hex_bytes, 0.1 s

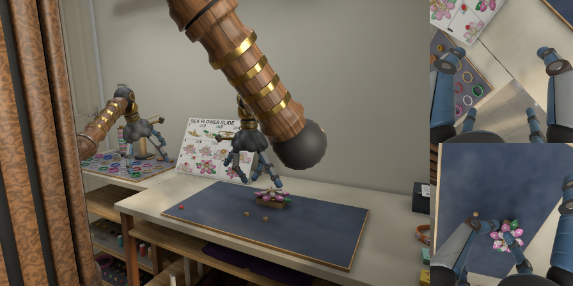R 112 353 1006, 0 100 1, 84 0 54, 19, tips 0 -20 179, 146 0 157, 0 19 179, -146 0 158. L -309 326 1263, 19 94 28, 83 0 -55, 195, tips 0 110 179, 110 0 179, 0 -110 179, -110 0 179. Base. Camera 470, -1 21 98, 100 4 0

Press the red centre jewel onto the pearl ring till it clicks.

8886F68028077F9859E63800800800800800800800800800800800800800800800800800800000800800800800800800800800800800800800800800800
